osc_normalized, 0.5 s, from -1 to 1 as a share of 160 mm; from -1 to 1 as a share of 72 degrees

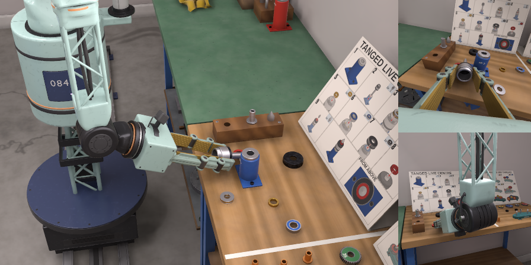R 625 403 38, -11 88 -46, 99 12 0, 49. Camera 1600 154 940, -76 15 -63, 19 98 0

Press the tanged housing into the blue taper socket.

[-0.002, -0.005, 0.397, -0.227, -0.037, 0.047, 0.57]
